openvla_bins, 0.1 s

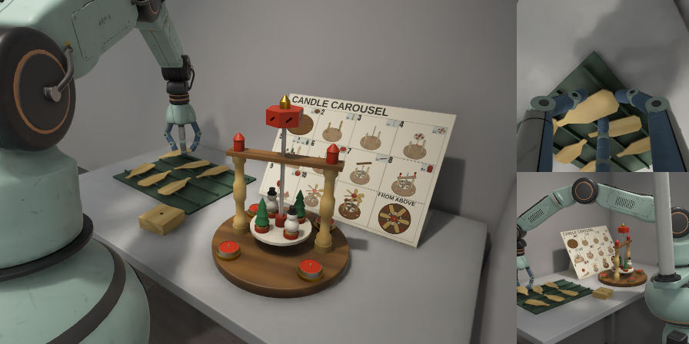R -239 -74 1046, -1 91 41, 94 14 -30, 46, tips 0 -33 146, 25 15 146, -27 16 146. Base. Camera 399, 1 -92 -40

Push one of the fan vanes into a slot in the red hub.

128 125 127 127 128 128 56 128 128 128 128 128 128 128 128 128 128 128 128
